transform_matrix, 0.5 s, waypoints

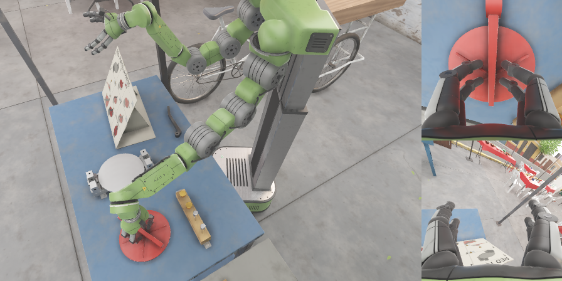R 754 -46 1227, 93 -3 -35, 15 -88 46, 126, tips 18 -74 147, 18 74 147, -18 74 147, -18 -74 147. L 511 605 831, 0 0 -100, -52 -85 0, 31, tips 18 23 147, 18 -23 147, -18 -23 147, -18 23 147. Base. Camera 287 907 1768, -3 -61 -79, -100 0 4
right matrix: 0.324 0.146 0.935 0.754 0.479 -0.878 -0.029 -0.046 0.816 0.457 -0.354 1.227; gripper: 0.126; thumb: 0.018 -0.074 0.147; index: 0.018 0.074 0.147; middle: -0.018 0.074 0.147; ring: -0.018 -0.074 0.147
left matrix: 0.852 -0.524 0.000 0.511 -0.524 -0.852 0.001 0.605 0.000 -0.001 -1.000 0.831; gripper: 0.031; thumb: 0.018 0.023 0.147; index: 0.018 -0.023 0.147; middle: -0.018 -0.023 0.147; ring: -0.018 0.023 0.147
base: 0.000 0.000 0.000

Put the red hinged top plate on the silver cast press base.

right matrix: 0.324 0.145 0.935 0.754 0.478 -0.878 -0.029 -0.046 0.816 0.457 -0.354 1.227
left matrix: 0.851 -0.525 0.002 0.512 -0.525 -0.851 0.003 0.605 0.000 -0.004 -1.000 0.824; gripper: 0.030; thumb: 0.018 0.022 0.147; index: 0.018 -0.022 0.147; middle: -0.018 -0.022 0.147; ring: -0.018 0.022 0.147
